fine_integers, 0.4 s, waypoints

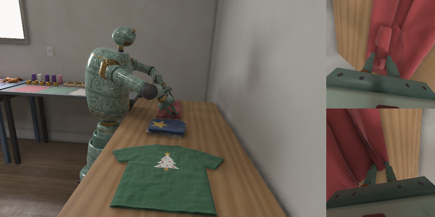R 503 -102 31, 64 0 -77, 77 -1 64, 24. L 470 214 45, 57 -1 -82, -82 -1 -57, 33. Base. Camera 487 -1478 501, -4 95 -30, 100 6 5
50292,-10239,3121,18347,18105,6594,2424,47031,21444,4488,-18808,18734,-5976,3258,0,0,0

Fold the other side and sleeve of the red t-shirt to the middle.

48981,-10272,3210,19325,19053,5365,2427,47505,21265,5373,-20822,20936,-2745,5955,9,-1,1
